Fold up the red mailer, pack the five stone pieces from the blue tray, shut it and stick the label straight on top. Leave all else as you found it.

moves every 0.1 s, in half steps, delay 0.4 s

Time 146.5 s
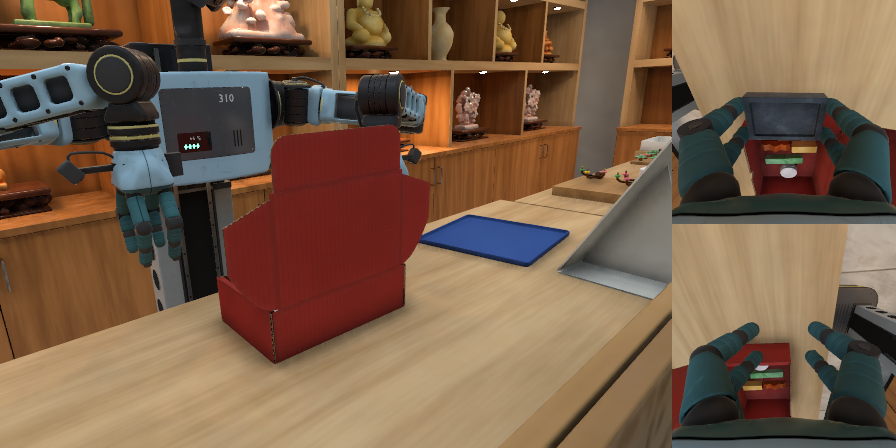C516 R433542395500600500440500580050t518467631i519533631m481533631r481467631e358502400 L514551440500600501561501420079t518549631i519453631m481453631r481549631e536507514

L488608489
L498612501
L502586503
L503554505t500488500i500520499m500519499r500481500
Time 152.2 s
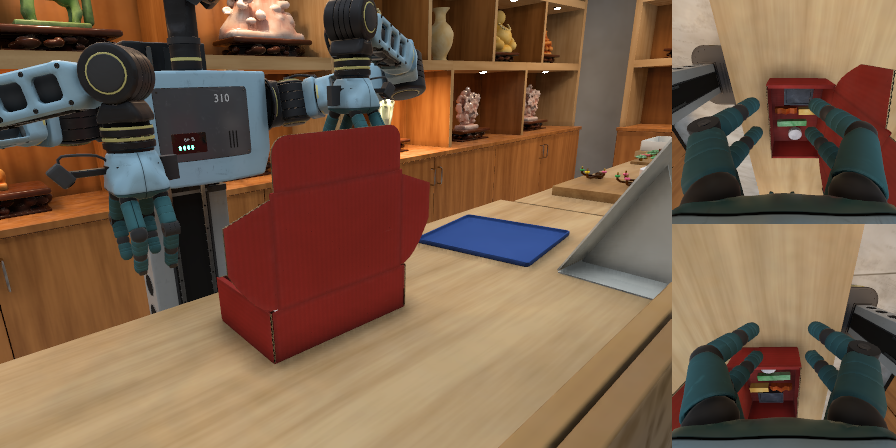C516 R434542388500600500439500579050t518467631i519533631m481533631r481467631e359501391 L504522441500600500561500421050t518533631i519467631m481467631r481533631e534486509

L585570539
L595574540
L599568530500502500500
R501498497500498500500 L599556519500506500500
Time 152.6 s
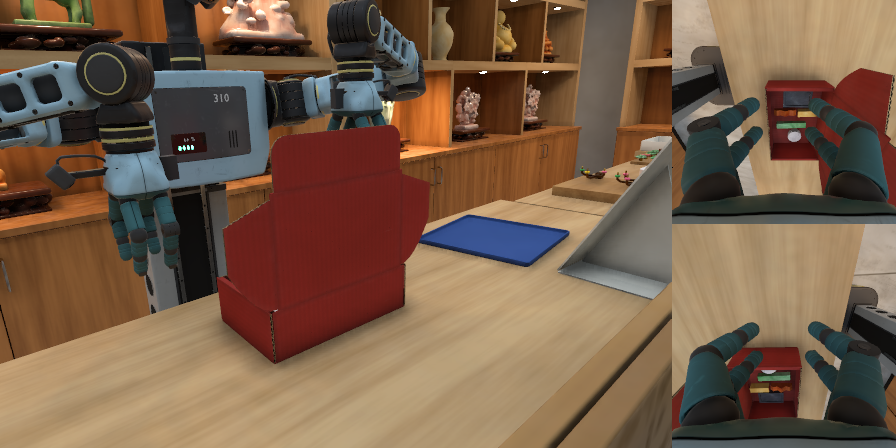C516 R434542388500600500439500579050t518467631i519533631m481533631r481467631e359501391 L508526443500600500561500421050t518533631i519467631m481467631r481533631e535489513

R514494470500484500500 L590536501499518498500
R529490437500470500500 L579518486499532498500
R543486414500458500500 L570504473501540497500
R547484405499454498500 L567494463501544497500
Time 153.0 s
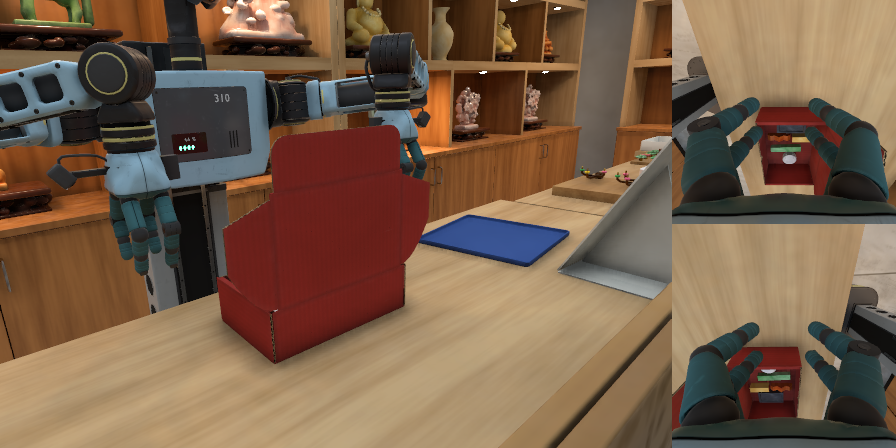C516 R434542388500600500438500579050t518467631i519533631m481533631r481467631e359501391 L525538448499600500560501420050t518533631i519467631m481467631r481533631e538495523

R546484403499454498500 L563486458499544498500
R547482405497454499500 L560484453499544498500
R554484412497456499500 L552482444499542498500
R567486423496460498500 L542484431498536497500
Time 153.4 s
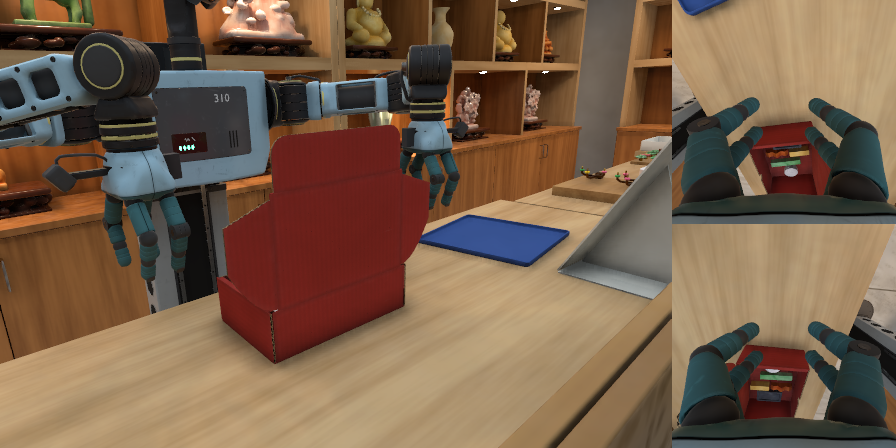C516 R440540375500600501424499565050t518467631i519533631m481533631r481467631e367501390 L538540445499600501543501410050t518533631i519467631m481467631r481533631e538496520

R591488441496472498500 L522488411498524497500
R609492463 L503490395
R605494498 L473494404
R585496527 L452494426
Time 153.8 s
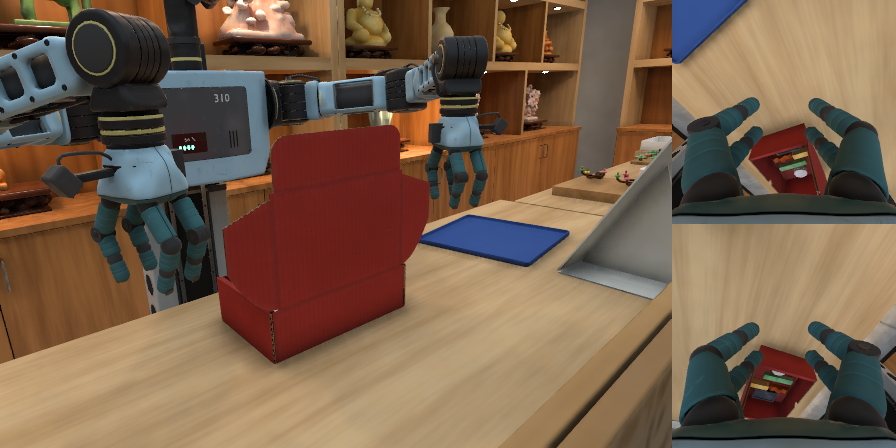C516 R449538360499600502410499543050t518467631i519533631m481533631r481467631e381499389 L548538435499600501520501402050t518533631i519467631m481467631r481533631e535494510

R551496532 L454494460
R524496523 L471494483
hold
hold
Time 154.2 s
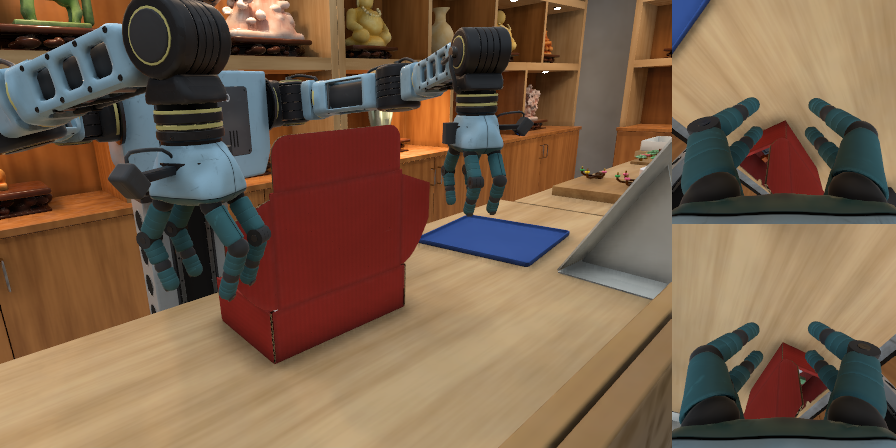C516 R467537357500600501407499537050t518467631i519533631m481533631r481467631e400496394 L546537420499600501515501401050t518533631i519467631m481467631r481533631e528493493

hold
hold
hold
hold
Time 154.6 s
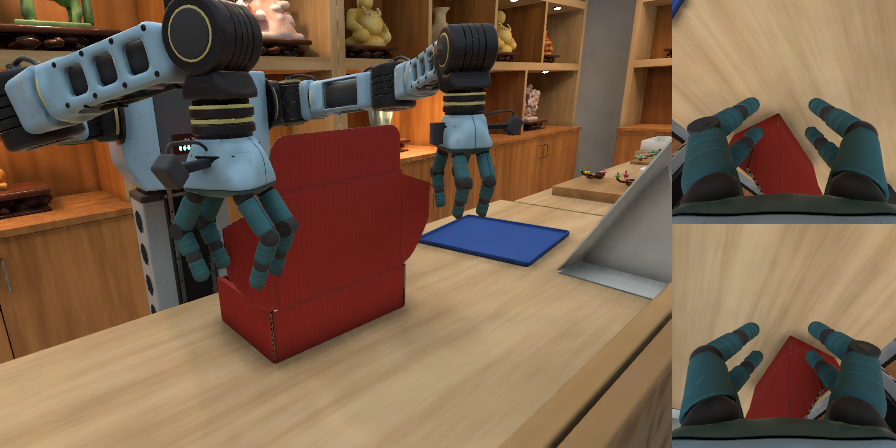C516 R470537359500600500407500537050t518467631i519533631m481533631r481467631e403495394 L543537417500600500515500401050t518533631i519467631m481467631r481533631e526493492

R498498504 L495498503
hold
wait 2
R490500522 L479498511
R483500541 L461498520
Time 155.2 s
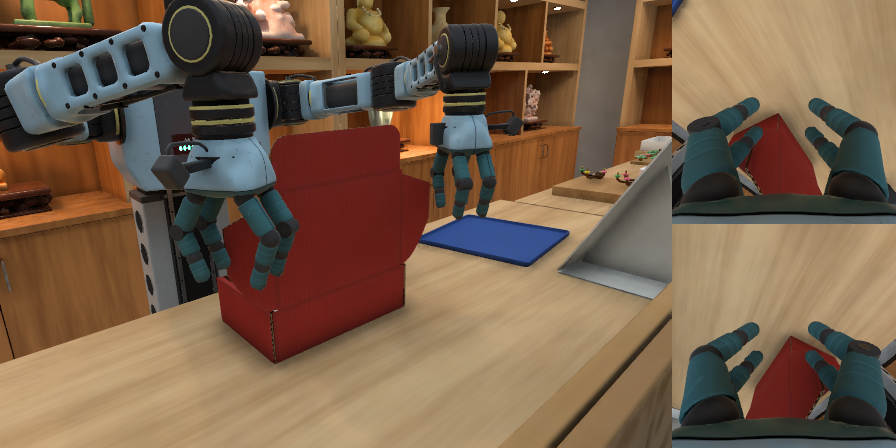C516 R470537359500600500407500537050t518467631i519533631m481533631r481467631e402495394 L543537417500600500515500401050t518533631i519467631m481467631r481533631e526493492

R478500551 L450500526500502500500
R477498550 L452498530
R482498551 L451498528
R487496555503502501500 L449496524500498504500m500504500e510496520
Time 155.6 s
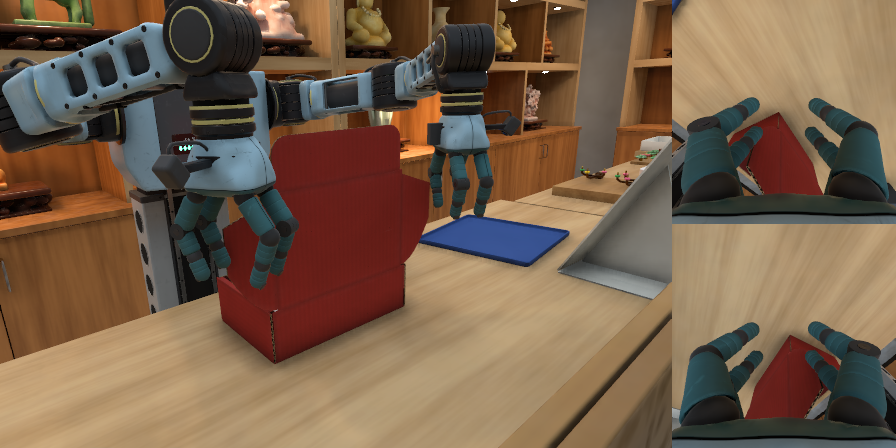C516 R469537362500600500407500537050t518467631i519533631m481533631r481467631e400496393 L540537418501600500515500401050t518533631i519467631m481467631r481533631e528493494

R496490554508510497500m500495499 L450492517498488508500
R499486548511520495500m500494499 L455488511498480513500m500506500
R502486537515524493500m500494499 L465486508496476517500m500506499
R502488529516524492500m500495499 L471488506497476518500
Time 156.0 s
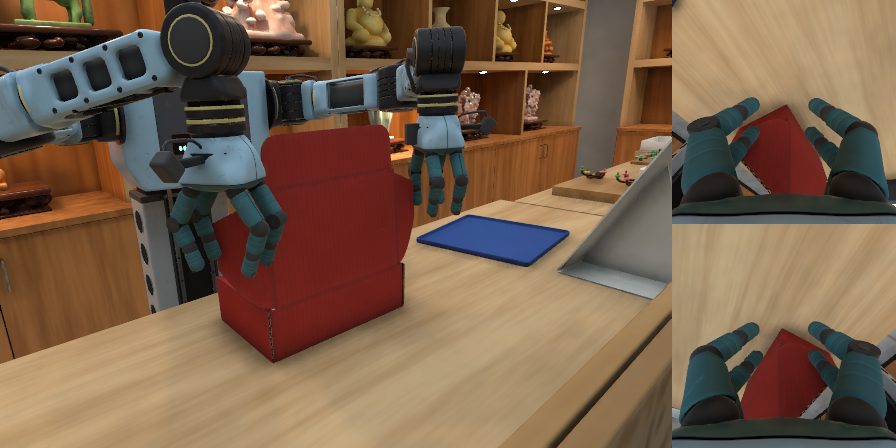C516 R466537368500600499407501537050t518467631i519533631m481537631r481467631e394498391 L534537422501600500514500401050t518533631i519467631m481463631r481533631e530493498

R500490526518522491500m500496500 L475490506496478519500m500505499
R499492524518522491500 L477490505496478519500
R503488524520524490500 L477488500492476521500m500503500
R509488522520526487500 L475488497491474524500
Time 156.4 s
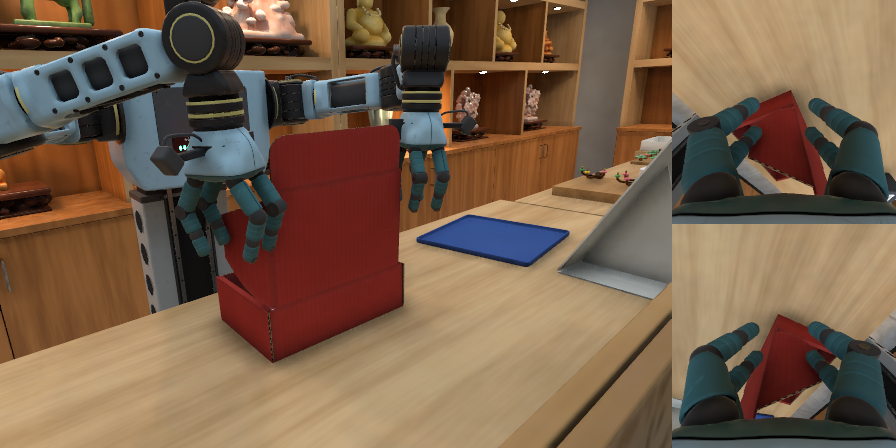C516 R466535376504600505411501546050t518467631i519533631m481533631r481467631e391498391 L527535424495600498524499403050t518533631i519467631m481466631r481533631e532493501

R510488524520522487500 L473488498492478521500m500501500
R504494528514514489500m500499500 L471492502494486518500m500501500
R491502531m500500499 L469502515m500499500
R482512535505502497500m500501500 L470512523r500499500
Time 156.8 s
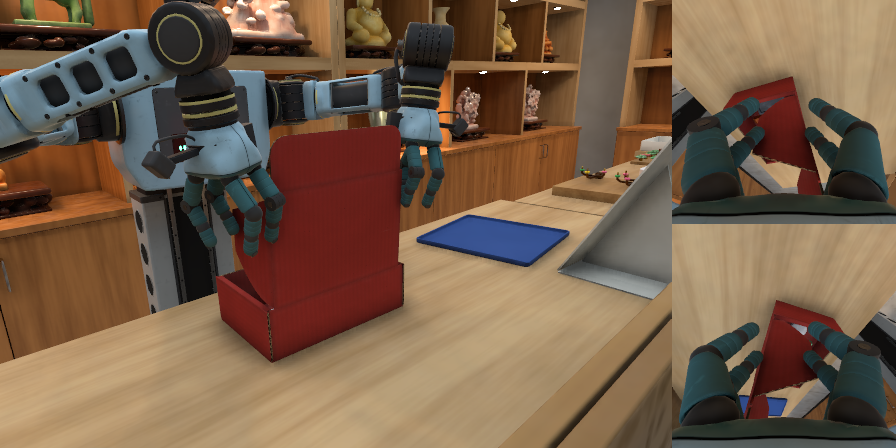C516 R466534380510598514418500557050t518467631i519533631m481531631r481467631e389500390 L523534424484598493537499407050t518533631i519467631m481469631r481533631e533494503

R476520536 L471520532
R473526536 L470528535498500501500m500499500r500498500
R473534536 L471534537
R473540536500500500500m500501500 L473540536m500499500
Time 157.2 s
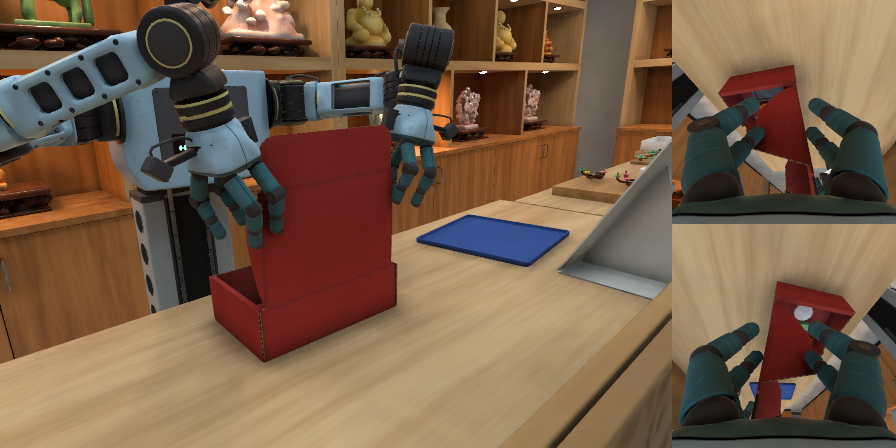C516 R466534385518596520423501564050t518467631i519533631m481532631r481467631e385502390 L518534425476596488544500410050t518533631i519467631m481469631r481534631e535496507

R477544531 L477542531m500499500r500497500
R480544524 L479544527
R482542521 L483544522r500496500
R486538518r500503499 L486540518r500495500
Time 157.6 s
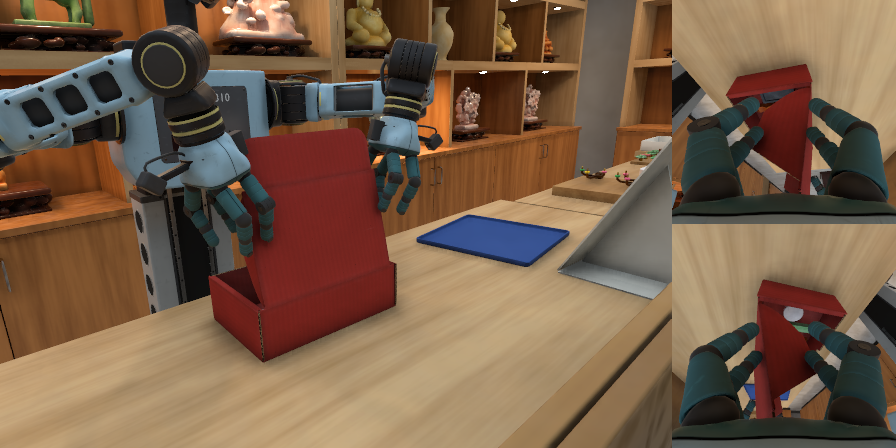C516 R463538390518596521423500564050t518467631i519533631m481533631r481466631e380505389 L513538430476596487544499410050t518533631i519467631m481468631r481535631e536498512

R491526512m500497500 L490530511
Rr500503500 L494516506r500495500
R499504503m500496500r500503500
Lr500497501
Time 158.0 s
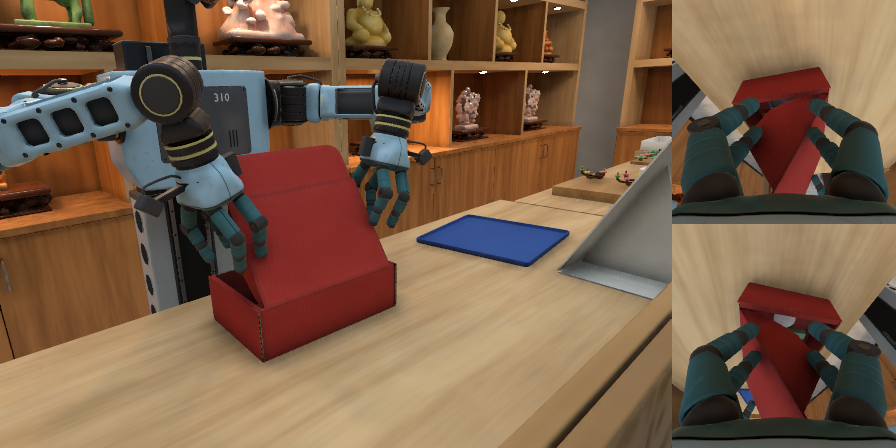C516 R459546394518596521423501564050t518467631i519533631m481535631r481465631e375508390 L510545434475596487544499410050t518533631i519467631m481466631r481535631e537501516

hold
Rm500495499r500502501 Lr500498501
R494478494m500494499 Lr500499501
R487440482r500501501
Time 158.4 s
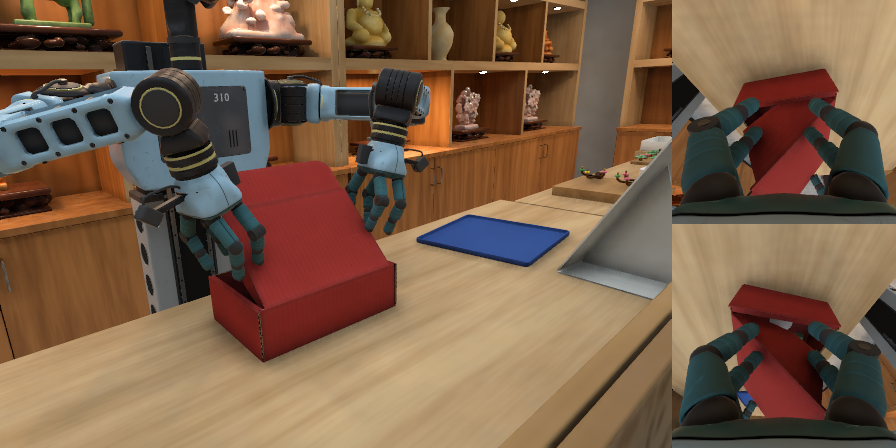C516 R459548395518596521423501564050t518467631i519533631m481536631r481467630e374510390 L509548435475596487544499410050t518533631i519467631m481467631r481532631e537503517

R484412482498490501500m500494499
R490406499491468501500r500499500 Lr500500501
R500418523484444501500m500497500
R507436545479424501500m500502500
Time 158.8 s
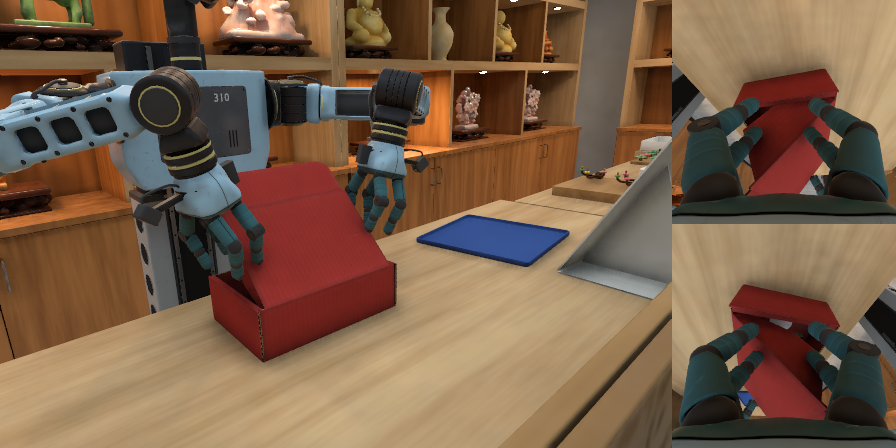C516 R458545394518596521423500564050t518467631i519533631m481533631r481468631e373508390 L509548435475596487544499410050t518533631i519467631m481467631r481531631e537503517

R512446556477414500500m500504501e548452501 Lr500501500e499504494
R515452562475408501500e547436504
R514454564475408501500e540422508
R514454564475408501500m500501500e538422512 Le500496496
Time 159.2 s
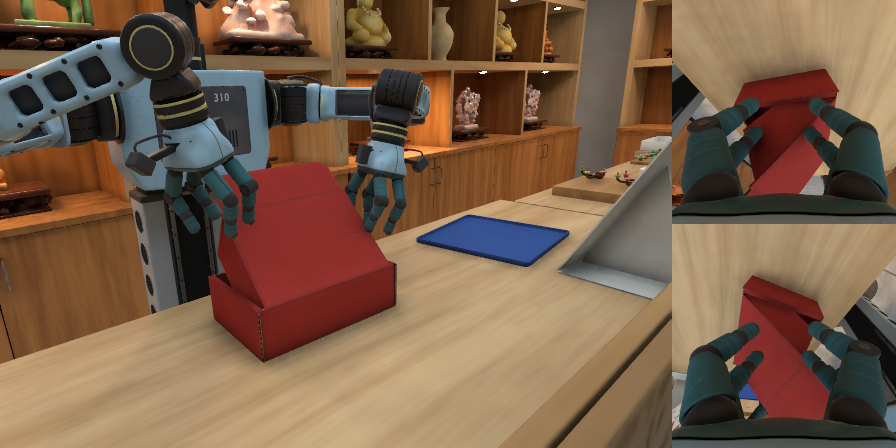C516 R457532395514597519411504546050t518467631i519533631m481529630r481468631e376504389 L509548435475596487544499410050t518533631i519467631m481467631r481532631e537503517

R513456567477408500500e534422517
R515460566477408500500e538434519 Lr500501501
R517474572479422501500
R525492581486448500500
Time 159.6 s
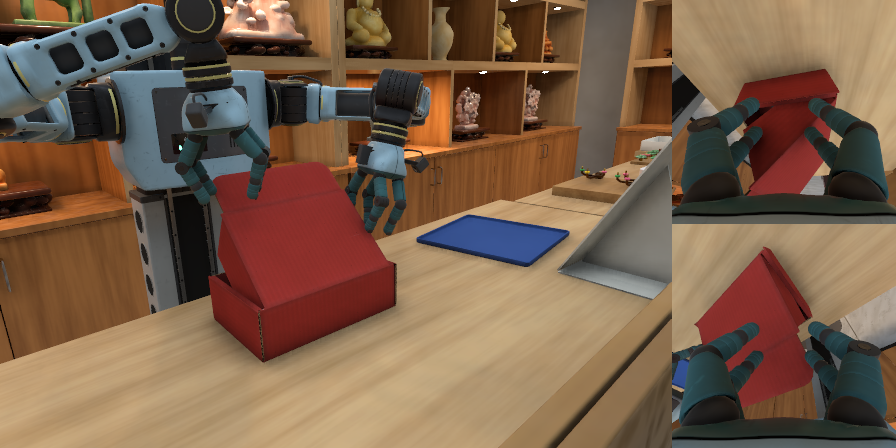C516 R459523406505600507401506487050t518467631i519533631m481533631r481467631e385491390 L509548435475596487544499410050t518533631i519467631m481467631r481533631e537503517

R531514591492472498500
R537530597
R525542590498496497500 L506490487501506497500
R504550571r500499500 L513468461500516496500r500499500
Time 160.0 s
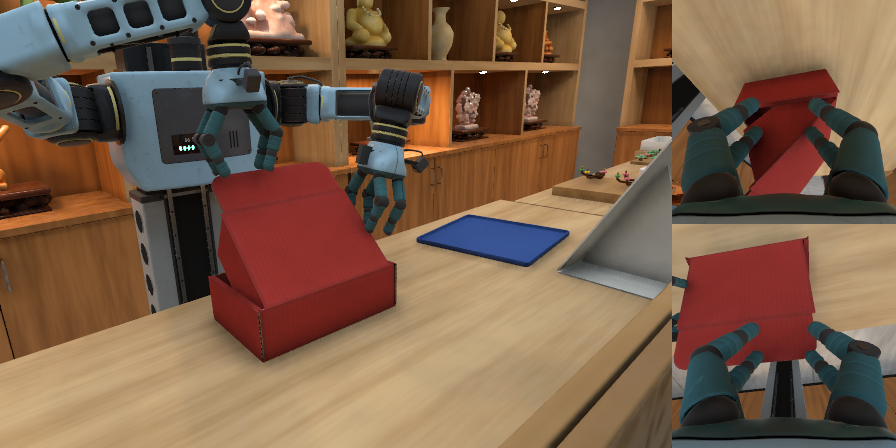C516 R463518418503600496418500443050t518467631i519533631m481533631r481467631e392482393 L509548435475596487544499410050t518533631i519467631m481467631r481534631e537502517

R482554551498500497500 L510464433498536489500
R471558537 L493480410496564482500
R471558532t501499501 L475502400493586474500
R472560531499500498500 L467514398493598469500
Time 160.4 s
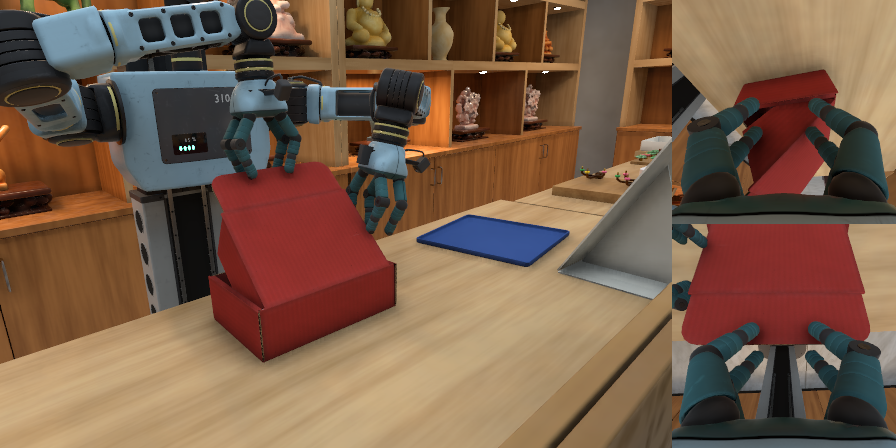C516 R468524433504600494421500439049t518467631i519533631m481533631r481468631e401482396 L511546433475596488541499409050t518533631i519467631m481467631r481534632e537502515

R476562529 L465520399492600468500
R479564527499500498500 L465522399490602469500
R482566523 L465522399490602469500
R484568519499500498500t499500500 L465524402490602469500
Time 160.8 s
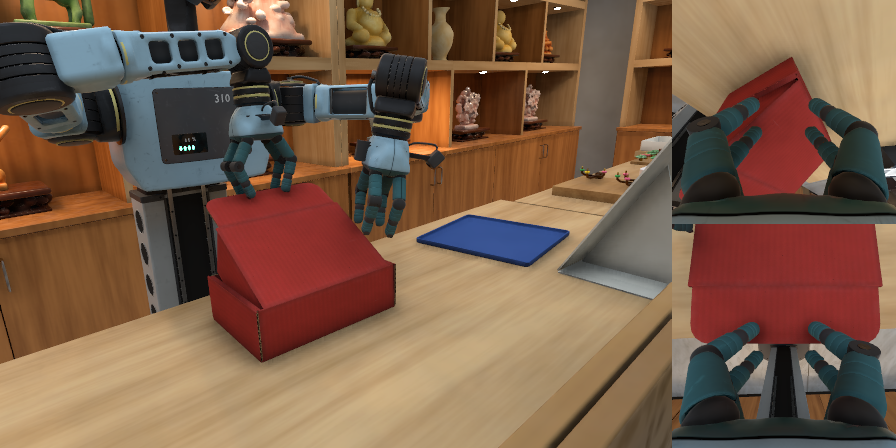C516 R464533439505600493421500439050t519467631i519533631m481533631r481467631e401484396 L510545420481598494506495400050t518533631i519467631m481466631r481533632e532500501

R486568516 L465540418492588472500
R490568514499500498500 L465568444493562481500
R491572512496500498500 L469576472495536489500
R495578510492500495500t500501499e510526501 L476560496
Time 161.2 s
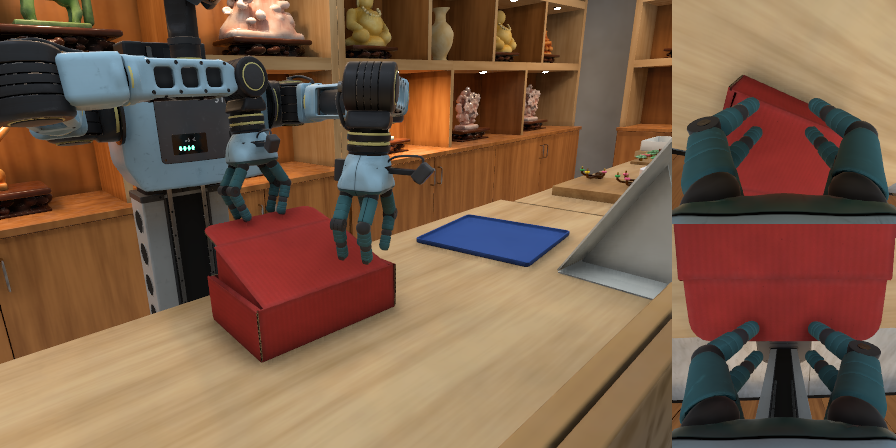C516 R461545443506599492421500439050t519467632i519533631m481533631r481467631e402490395 L504549400498600497442496419050t518533631i519467631m481467631r481533632e515498478

R495582508490500492500e511524503 L484532508496506498500
R496584505488500491500e514530503 L492512510
R498580501489500490500e516532507
R506572491489500490500
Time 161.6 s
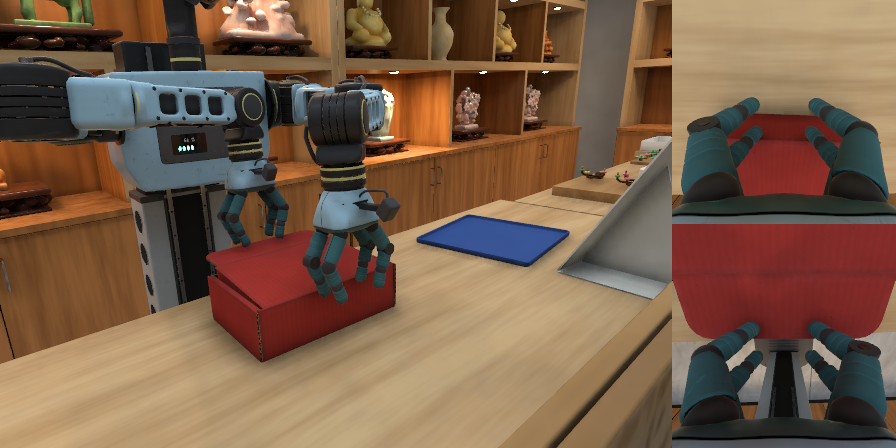C516 R459558445508599490421500439050t518467631i519533631m481533631r481467631e404495395 L499560393505600494421500439050t518533631i519467631m481467631r481533632e507502472

R513546483490500492500t500500501i500500501
R517514478490500492500
R517480478
R517452478t500499500 Lr500500499
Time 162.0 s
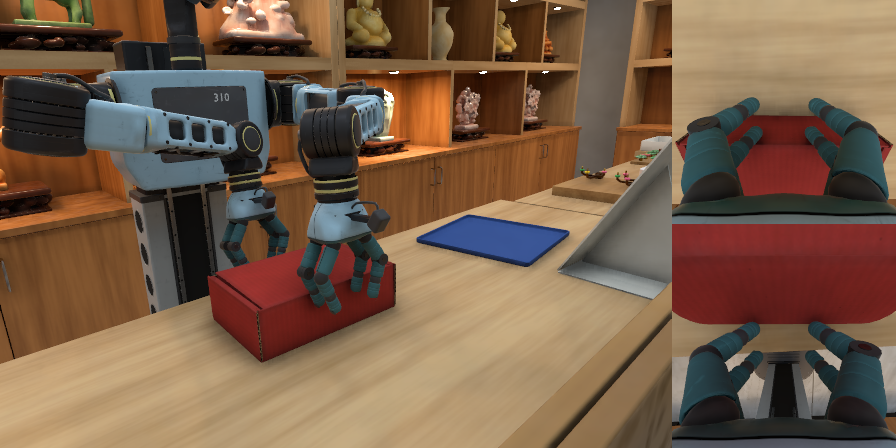C516 R459570445512598484421500439049t519467630i519533631m481533631r481467631e406498396 L498562394505600493421500439050t518533631i519467631m481467631r481533632e508503473

R518434477503500501500
R518426477509500506500
R521432473510500508500
R523444472510500508500
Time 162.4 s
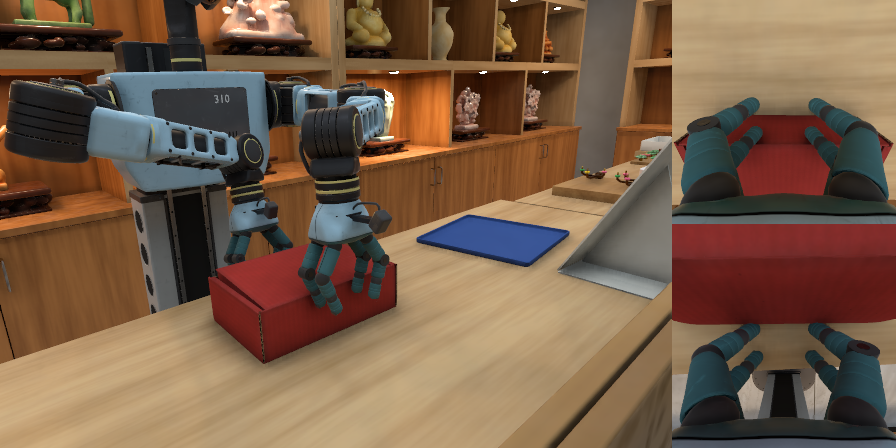C516 R462571441516596479421500439049t518467631i519533631m481533631r481467631e406499396 L498562394505600493421500439050t518533631i519467631m481467631r481533631e508503473

R527462467508500505500
R531478459504500502500
R531498462496500498500
R520518476491500494500 Lm500501500
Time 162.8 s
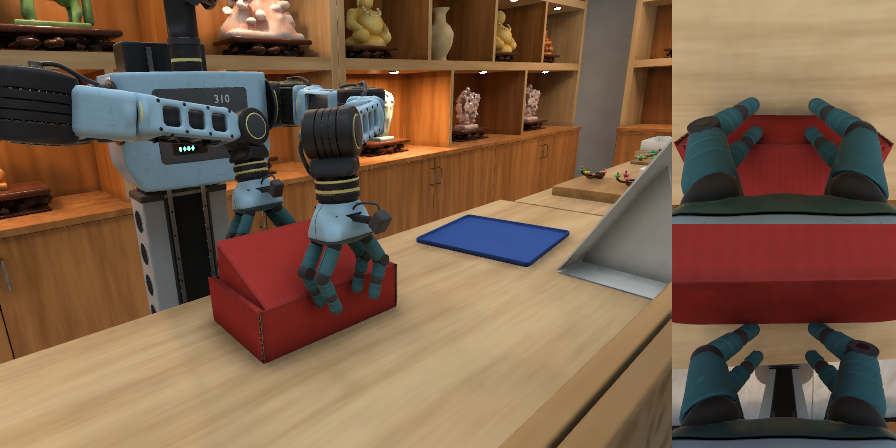C516 R465560437512598484421500439049t518467631i519533631m481533631r481467631e403494395 L498562394505600493421500439050t518533631i519467631m481467631r481533631e508503473

R504528495489500490500t501499500 L501478509
R491524512489500490500i500500499 L508442516
R487514517490500492500 L508414535
R491504515 L500406561
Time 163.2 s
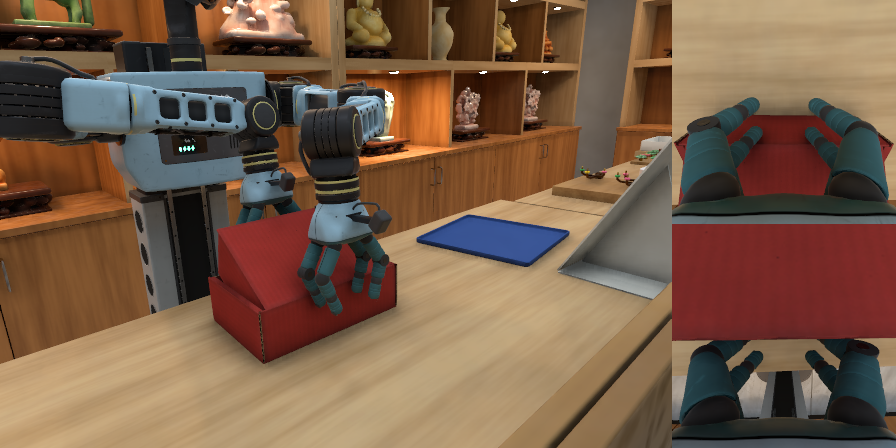C516 R469558431512598484421500439049t518467631i519533631m481533631r481467631e402494394 L498562394505600493421500439050t518533631i519467631m481467631r481533631e508503473

Ri500501500 L491414581
L484424592
L479432598m500499500
Rt499500500 L476440602
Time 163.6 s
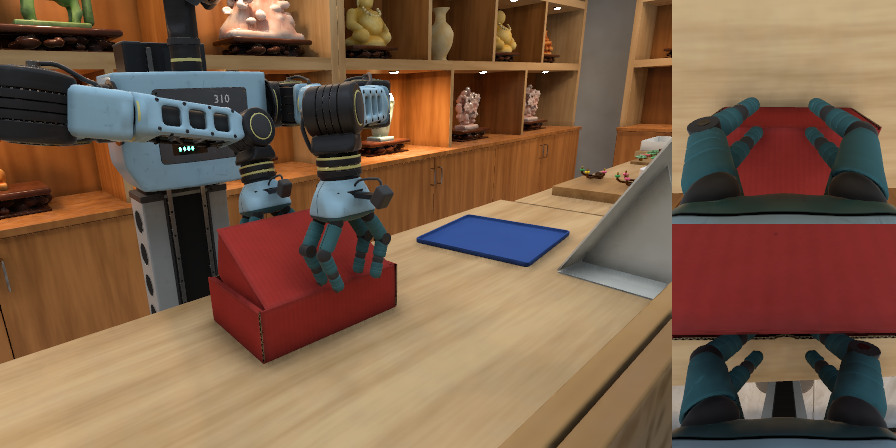C516 R469562432517596479421500439050t519466631i519533631m481533631r481467631e403495395 L499553397505600493421500439050t518533631i519467631m481467631r481533631e511500475

L478472589
L482518563
R498502501497500499500 L489554535
R499502498492500495500t500500501 L493566516
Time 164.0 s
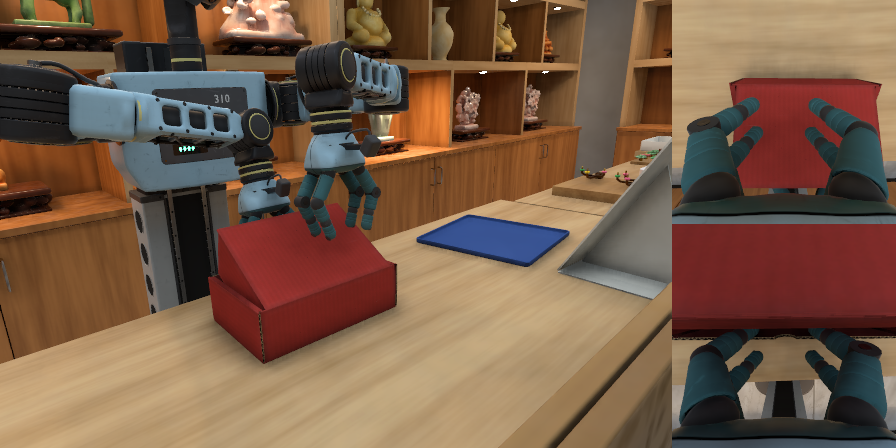C516 R468562433517596478421500439051t519467631i519533631m481533631r481467631e403495395 L496539414505600492421499439050t518533631i519467631m481467631r481533631e524493488

R498494501490500492500i500499501 L497556507
R496478505490500492500 L496544505
R489466516t500501500 L498536501
R479462530500500500500 L498528501r500500501
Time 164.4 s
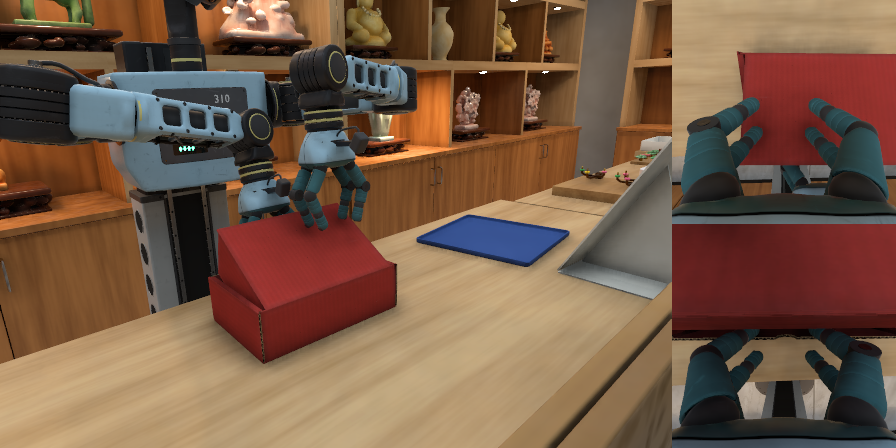C516 R468562433518596477421500439051t518467631i519534631m481533631r481467631e403495395 L494544422505600493421500439050t518533631i519467631m481467631r481533631e528496493

R471460537506500506500 L498526501e502506499
R471458537515500512500t500500499 L498530501m500500501
R476456529519500516500i500500499 L500532500
R486454518523500518500 L501534502
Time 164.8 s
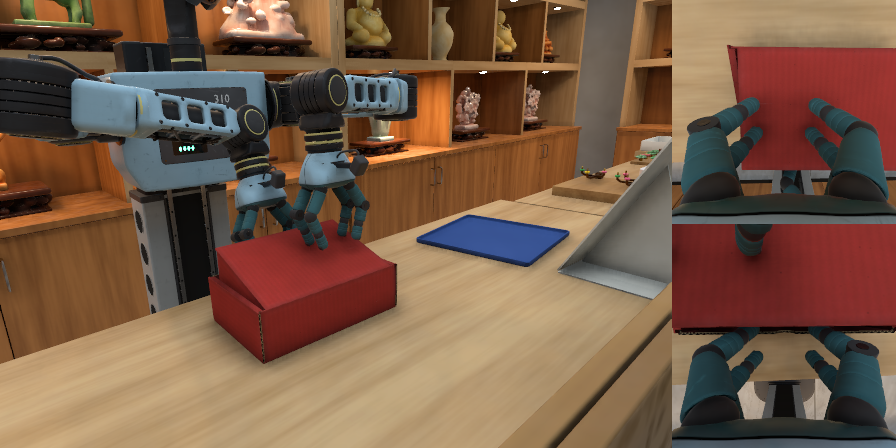C516 R467558435521594473421500439050t518467632i519533632m481533631r481467631e404492395 L494550423505600494421500439050t518533631i519467631m481467631r481533631e528499493

R494462509519500516500 L500528500
R498476504
hold
hold
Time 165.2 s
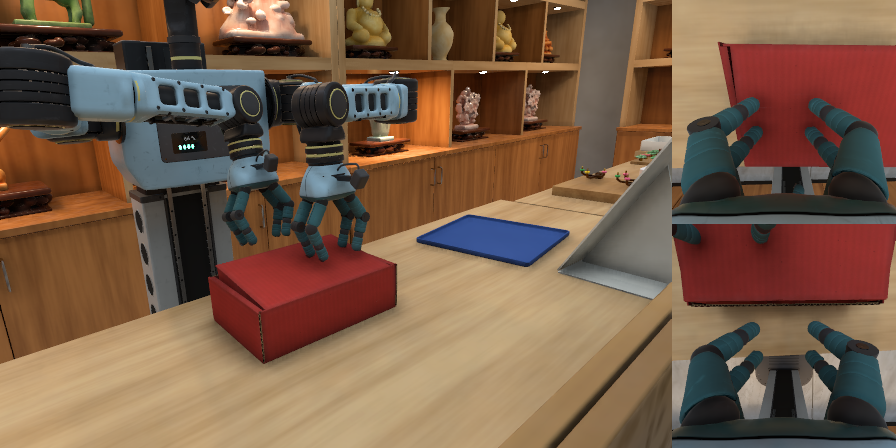C516 R463552440515597481421500439049t518467631i519533631m481533631r481467631e403490395 L494555423505600494421500439050t518533631i519467631m481467631r481533631e528499493

hold
hold
hold
R500500500
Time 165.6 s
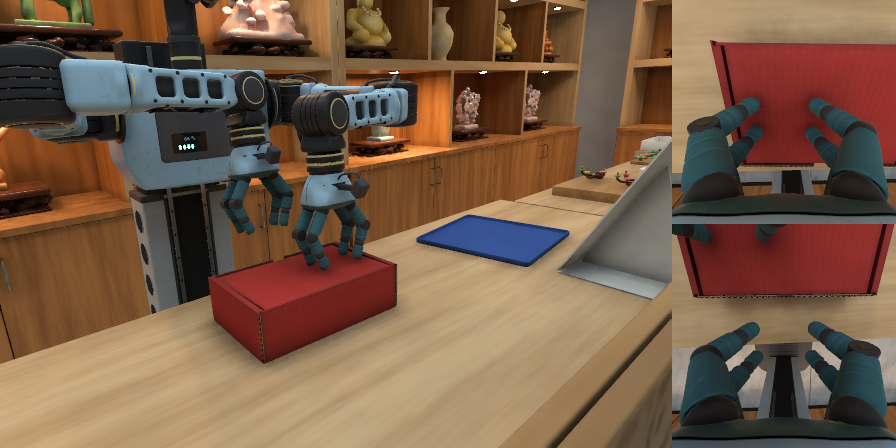C516 R462548441509599487421500439049t518467631i519533631m481533631r481467631e402490395 L494557422505600493421500439050t518533631i519467631m481467631r481533631e528501493

R500502500
Lr500501499
hold
Lm500500499
Lr500499500
Lr500499500
R496498493502504499500t500506500i500494500m500494500r500506500 L499496503t500494500i500506500m500506500r500494500
R482496459502522496500t500512500i500488500m500488500r500512500 L504474502506500506500t500488500i500512500m500511500r500488500
